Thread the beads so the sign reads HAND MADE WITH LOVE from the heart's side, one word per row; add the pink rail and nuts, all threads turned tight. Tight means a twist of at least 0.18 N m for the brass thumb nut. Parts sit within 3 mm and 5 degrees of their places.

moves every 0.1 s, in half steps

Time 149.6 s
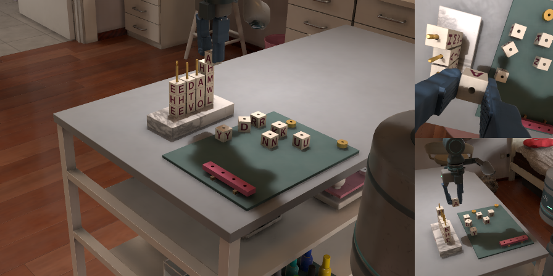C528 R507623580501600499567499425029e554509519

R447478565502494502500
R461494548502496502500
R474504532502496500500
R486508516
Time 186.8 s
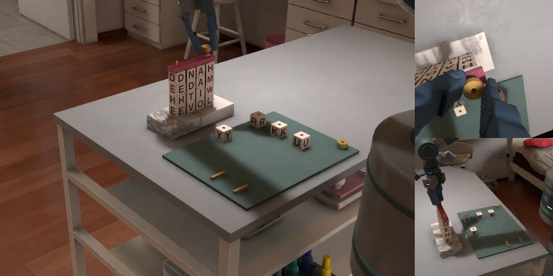C528 R506625601519598503597481517024e546531530

R498514502
R498518502
R496518502
hold
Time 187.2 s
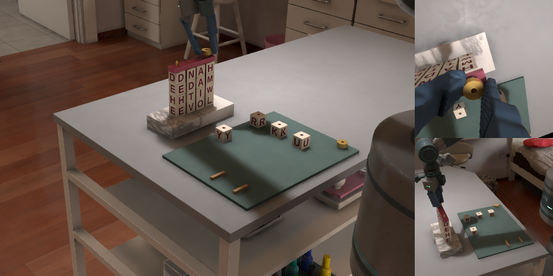C528 R506628601519598503597481517024e546532530

hold
R498508498500524500500
R498506496500550500500
R496506492500582500500
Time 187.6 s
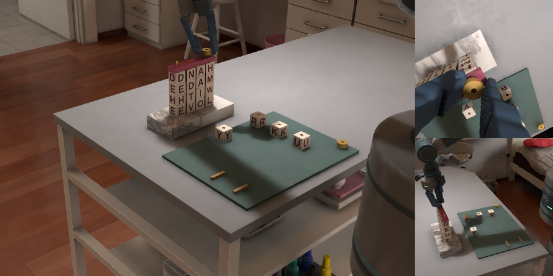C528 R506628600519598499598481495024e546533531

R494506490500606500500
R492506488500618500500
R488506490500620502500
R486506492500620502500
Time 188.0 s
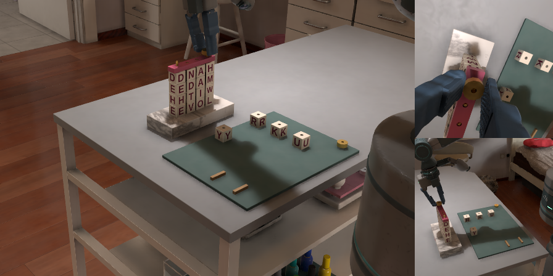C528 R505628597512598486563481425024e547538534

R482506494500622502500
R480506498500622500500
R480506500500620502500
R480506504500620502500
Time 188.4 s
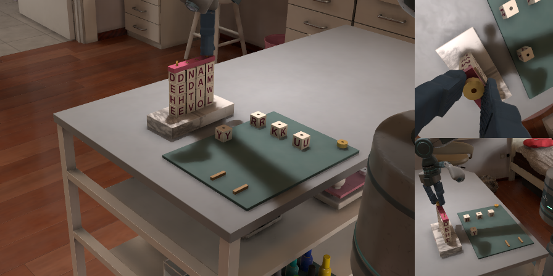C528 R502628596497598481484481403024e551536535

R480506508500620502500
R482506510500620502500
R484506514500620502500
R486506516500620502500
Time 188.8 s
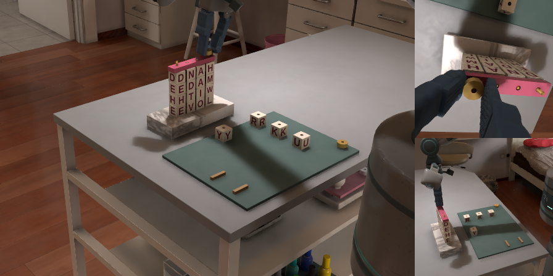C528 R500628598484598490416481449024e554528534

R488506518500620500500
R492506520502618500500
R496506520502618502500
R498506520502616502500
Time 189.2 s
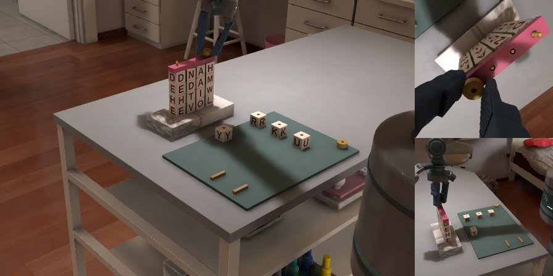C528 R499628601482598505406481529024e555521530

R502506518502614500500
R504506516502612500500
R506506514502614500500
R508506512502614500500
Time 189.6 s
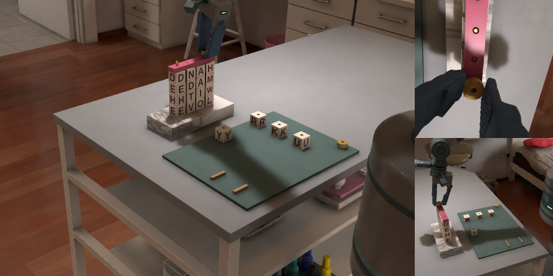C528 R501628603492598516457482588024e553519528

R510506510502612500500
R508506506502598500500
R506506504502576500510
R502506504500546498509
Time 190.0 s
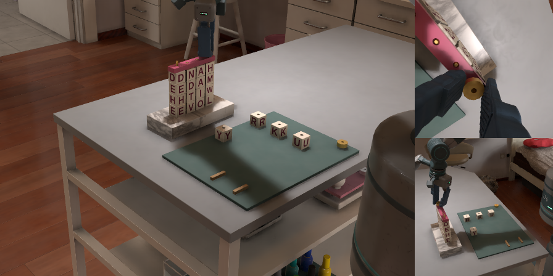C528 R503628603503598518518481597024e550521527

R500506504500520498500
hold
hold
R498500502502498500500
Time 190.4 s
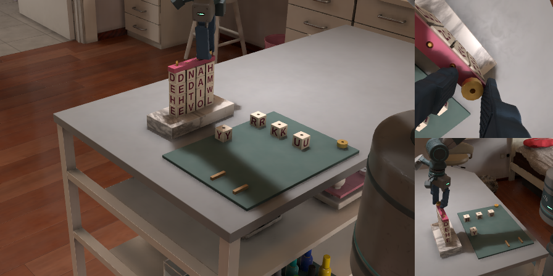C528 R503628604504598518522481596033e549522527

R498502506500494500500
R494502508500478500500
R490504506500456500500
R486504502500428500500
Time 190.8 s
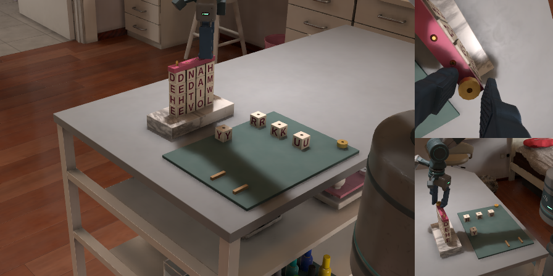C528 R503628605500598519501481598033e550521527

R484502498500404500500
R482502496500388500500
R482502494500384500500
R484506490500384500500
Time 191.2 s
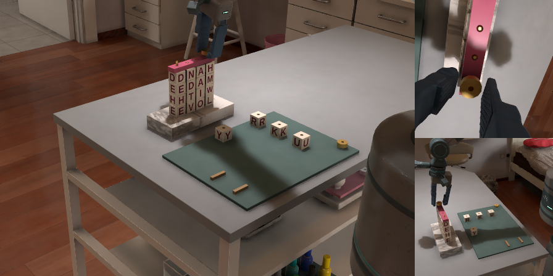C528 R500628603487598514431481570033e553520528

R486504488500384500500
R488504486498384500500
R492504484498380500500
R496504484498378500500
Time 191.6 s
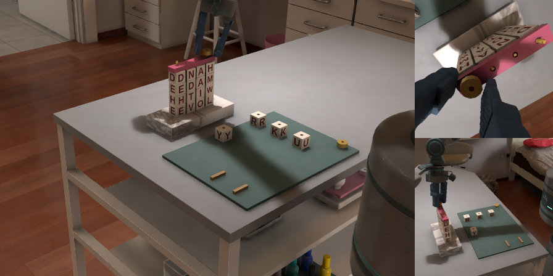C528 R498628600482598500402482495033e554522531

R500504482498378500500
R504504484498378500500
R506504486498378500500
R510504490498378498500
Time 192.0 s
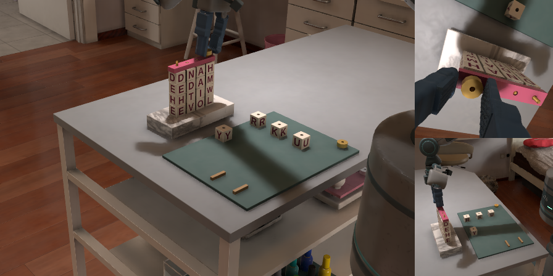C528 R500628597488598486441481422033e553528534

R512504492498378498500
R514504496498378498500
R516504500498380498500
R514504504500380498500
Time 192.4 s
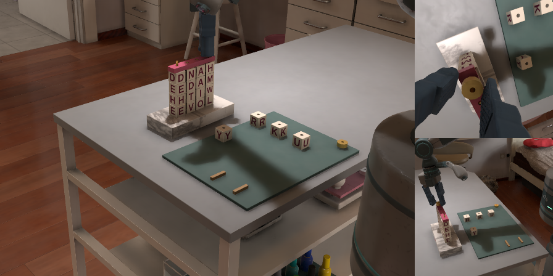C528 R504628596503598481521481404033e550536535

R514504508500378498500
R512504510500378498500
R510504514500378496500
R506504516502380498500
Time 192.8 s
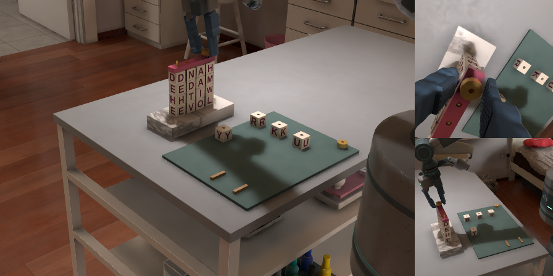C528 R506628598516598491587481455033e547537534

R502502518502380498500
R498500518502390498500
R494502516502412498500
R494504512502442498500
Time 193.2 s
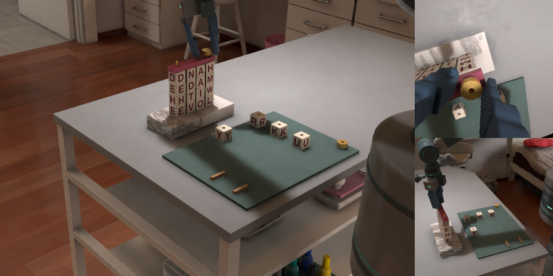C528 R507628601518598504596481523033e546532530

R496504506500472498500
hold
hold
R494502502502498500500
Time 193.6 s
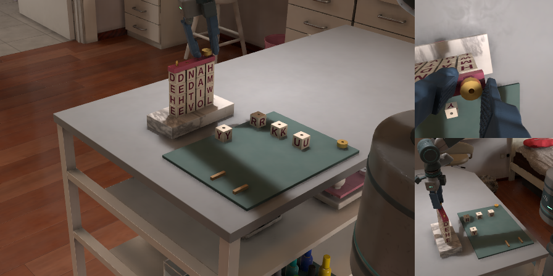C528 R507628601519598506593481530033e546531530

R490502502500494500481
R492502500
R494502500500498500500
hold
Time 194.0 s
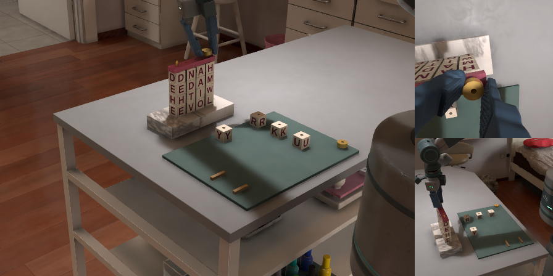C528 R506628601518598506593481532024e546531530

hold
hold
R496502500500504500500
R496502498500524500500
R498504496500550500500
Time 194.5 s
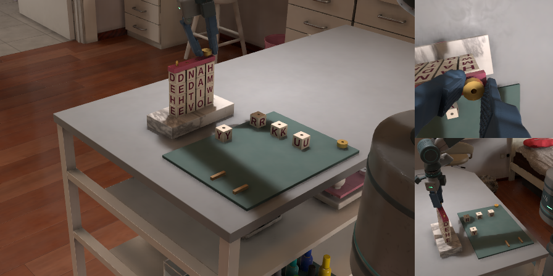C528 R506628601519598506594480526024e546531530

R498504492500582502500
R496504488500606502500
R492504488498618500500
R488504488498620500500
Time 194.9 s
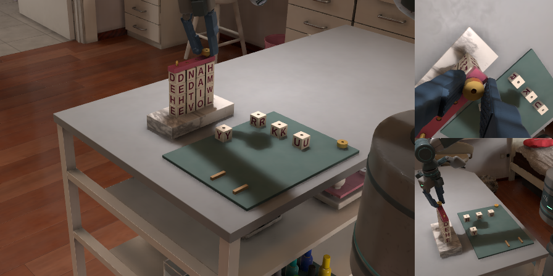C528 R506628599518598493590481460024e546537533

R486504490500620502500
R484504492500620502500
R482504496500620502500
R480504500500620502500
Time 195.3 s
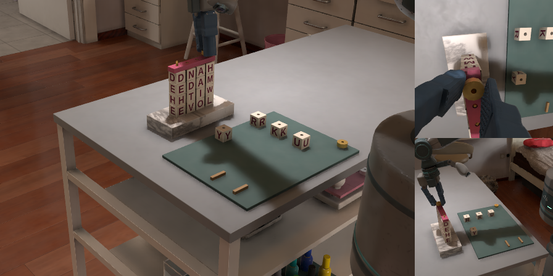C528 R504628597506598482528481406024e549537535

R480504502500620502500
R480504506500620502500
R480504510500620502500
R482504512500620502500
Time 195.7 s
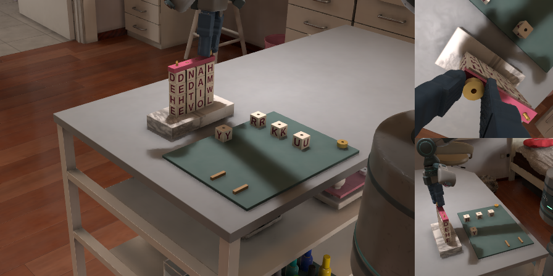C528 R501628597490598484447481417024e553531535

R486504516500620502500
R488504518500620502500
R492504518502620500500
R494504520502620500500
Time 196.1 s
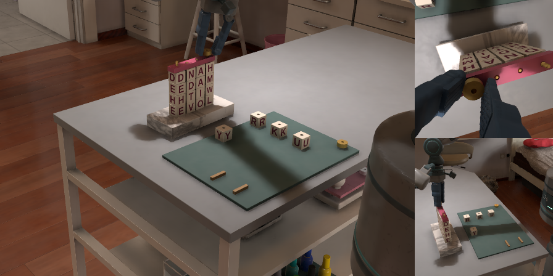C528 R499628599482598497403481487024e555524532

R498504520502620500500
R502504518502620500500
R504504516502616500500
R506504514502614500500
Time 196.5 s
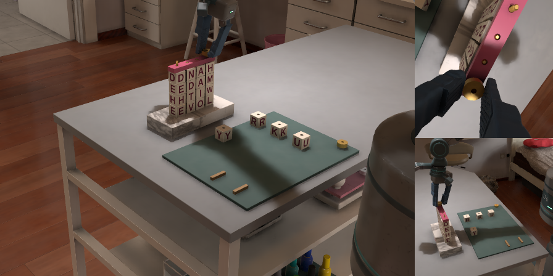C528 R500628602486598512426482565024e554519528

R508504512502614500500
R510504510502614500500
R510504506502616500500
R512504502502616500500
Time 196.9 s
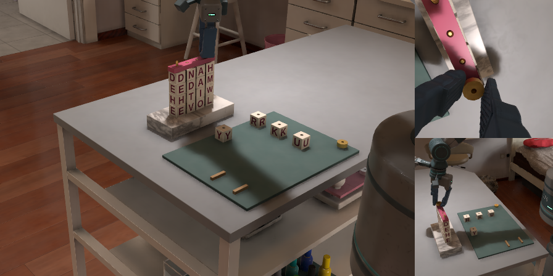C528 R502628603499598518497481598024e551520527

R510504500500600498500
R506504500500578498510
R502504500500546498509
hold
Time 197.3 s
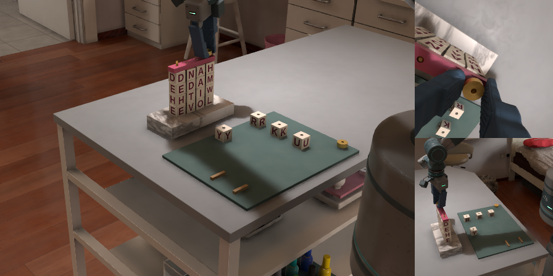C528 R504628603510598516551481584032e548524527

hold
hold
R498504504500498500500
R500504506500494500500
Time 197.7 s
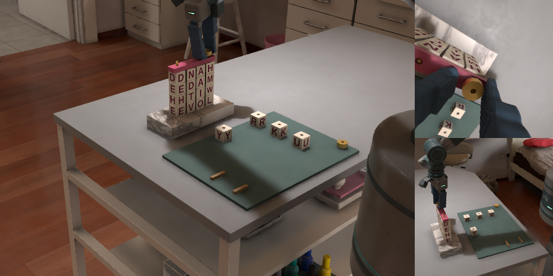C528 R504629603510598516552481584033e548524527

R498502508500478500500
R492502506500456498500
R486502506500428498500
R482504504500402500500
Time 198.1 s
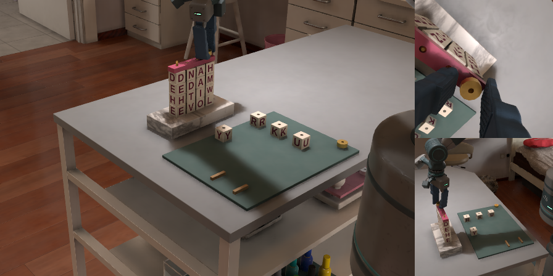C528 R503629604505598518525481595033e549523527

R482502502500388500500
R482502498500386500500
R480502496500386500500
R482504492500386502500
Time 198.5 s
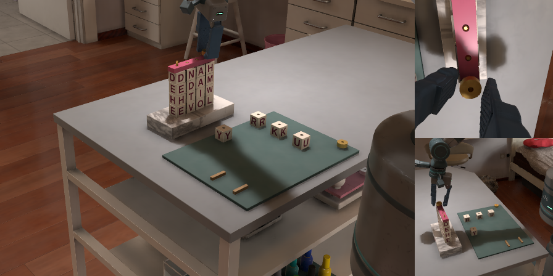C528 R500628604491598516449481584033e552520528

R484504490498386502500
R488504488498384500500
R490504486498384500500
R494504484498386500500
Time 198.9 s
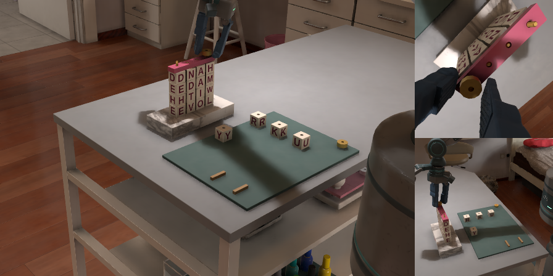C528 R498629601482598504404482519033e554522530

R498502484498386500500
R500504484498384500500
R502504486498384500500
R506504488498386500500
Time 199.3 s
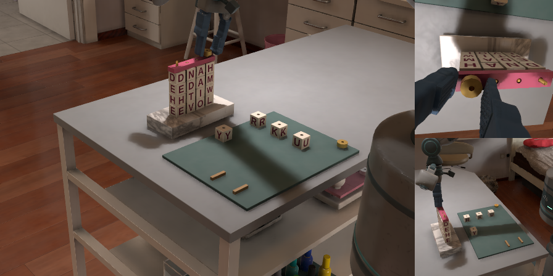C528 R499628598485598490420482443033e554527533

R510504490498386500500
R512504492498386498500
R514504496500384498500
R514504498500386498500
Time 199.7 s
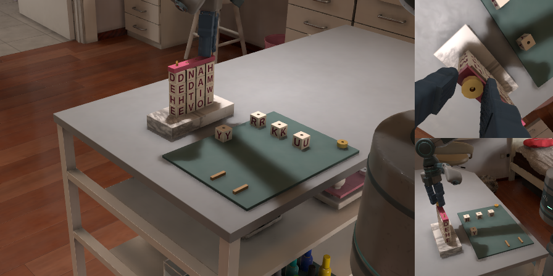C528 R502628596497598482488482403033e551534535

R514504502498386498500
R512504506498386496500
R512504510500386498500
R510502512500386498500
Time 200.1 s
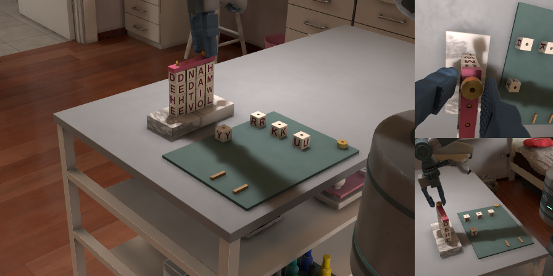C528 R505629597511598485563481424033e548537534

R508502516502386498500
R502504518502384498500
R500502518502384498500
R496502518502388498500
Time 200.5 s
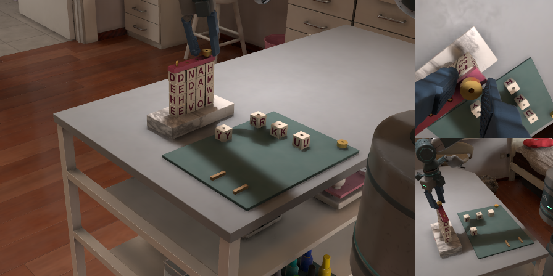C528 R507628600518598499598482495033e547533531

R494502516502404498500
R494502514502428498500
R494502508500458498500
R496502504500484500500
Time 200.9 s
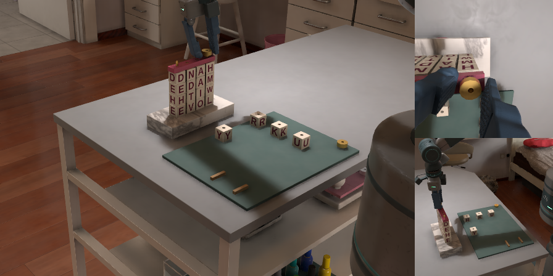C528 R506628602517598509587481546033e547529529

R496504502
hold
hold
R494504500500496500500
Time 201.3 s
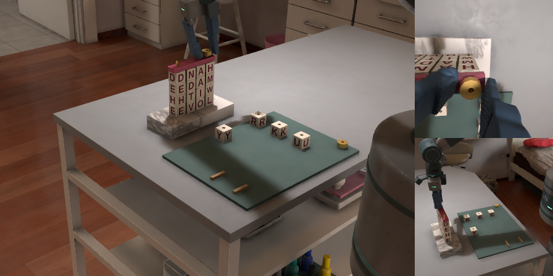C528 R506628602517598509586481547033e547529529

R490504500500492500481
R490502500500492500500
hold
hold
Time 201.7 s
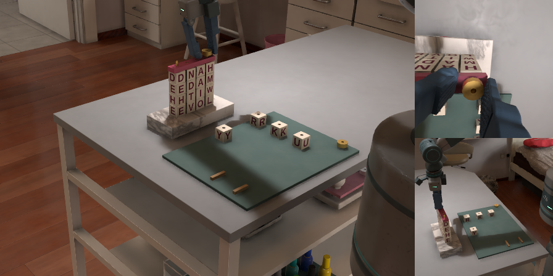C528 R506628602516598510584481551033e547528529

hold
hold
R496504500500502500500
R498504498500520500500
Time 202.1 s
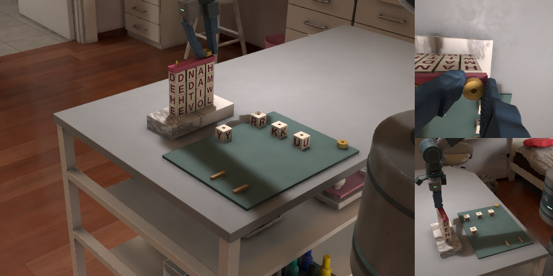C528 R506628602516598510584481550024e547528529

R498504496500544500500
R500504492500576500500
R498504488500602500500
R496504486498618500500
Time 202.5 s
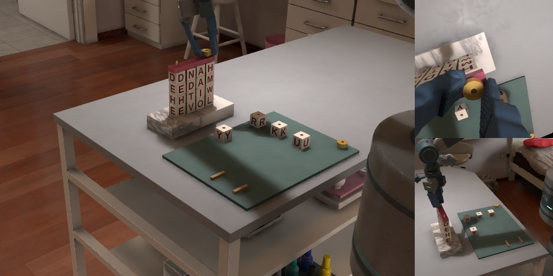C528 R506628600519598502598481504024e546533531

R492504486498622500500
R488504488500622502500
R486504490500622502500
R484504492500622502500
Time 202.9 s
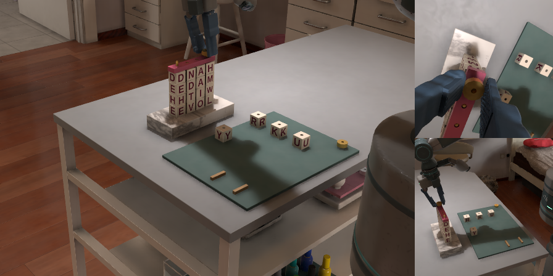C528 R505628598513598487566481428024e547538534

R482504496498622502500
R480504498498620502500
R480504502500620502500
R480504506500620502500
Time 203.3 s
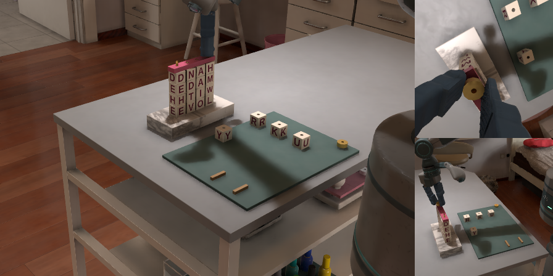C528 R502628596498598481488481403024e551535535

R480504508500622502500
R482504512500622502500
R484504514500620502500
R488504516500620502500
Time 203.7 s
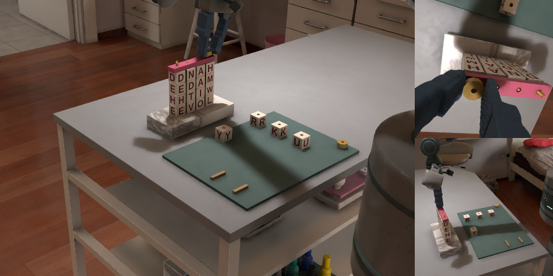C528 R500628598484598489418481446024e554527534

R490504518502620500500
R494504520502620500500
R498504518502620500500
R500504518502618500500
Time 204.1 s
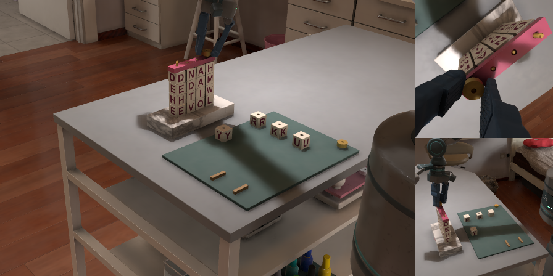C528 R499629601482598505406482528024e555521530

R502504516502616500500
R506504514502616500500
R508504512502616500500
R510504508502616500500
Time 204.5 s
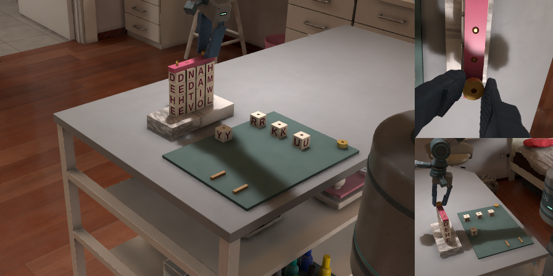C528 R501629603492598516457482589024e552519527

R510504506502618500500
R510504504502604500500
R506504502502582498510
R502504502500552498509
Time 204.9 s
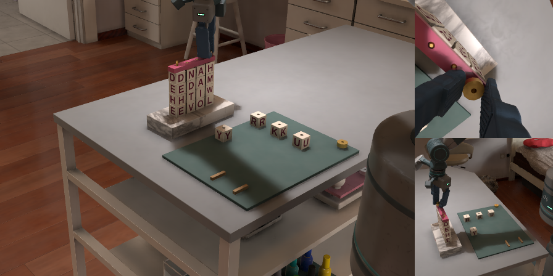C528 R503629603505598518528481594024e549522527

R500504502
hold
hold
R498504502
